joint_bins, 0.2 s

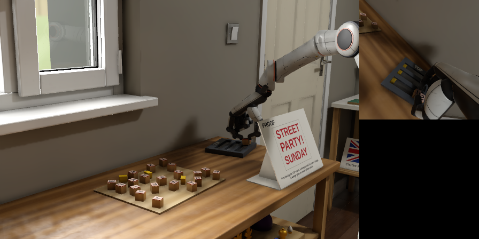R joints 42 38 76 11 56 -70, 628 -407 787, -15 3 -99, 99 -3 -15, 7, tips 24 46 155, 25 85 157, 9 64 90, -15 61 80, -32 60 72. Torso joints 349. Base. Camera 179 1162 1218, 42 -88 -21, -90 -43 1

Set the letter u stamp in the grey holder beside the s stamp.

127 130 126 128 128 129 0 128 128 128 128 128 128 128 128 128 128 128 128 128 128 128 128 128 128 128
